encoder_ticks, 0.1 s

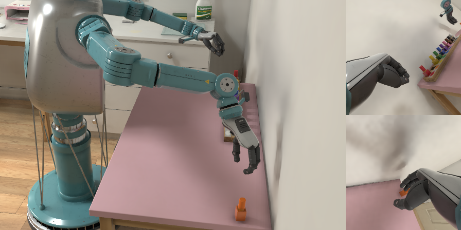R joints 38 97 -38 78 62 -66 77, 402 -747 875, 0 0 -100, 15 -99 0, 39, tips 15 20 125, 22 74 126, 4 74 125. L joints 88 23 -95 47 7 39 71, 709 47 863, 31 -64 -71, -31 64 -71, 0, tips 14 -43 124, 21 -53 125, 4 -49 125. Torso joints 199. Base. Camera -112 -1529 1560, 31 81 -51, 94 -34 3
2485,3146,1612,2938,2751,1299,2921,39,15,20,125,22,74,126,4,74,125,3044,2310,966,2586,2123,2490,2858,0,14,-43,124,21,-53,125,4,-49,125,199,0,0,2048

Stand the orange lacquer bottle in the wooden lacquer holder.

2483,3137,1611,2869,2760,1319,2883,39,15,20,125,22,74,126,4,73,125,3044,2309,965,2585,2123,2490,2859,0,13,-45,123,21,-51,124,4,-49,125,199,0,0,2048
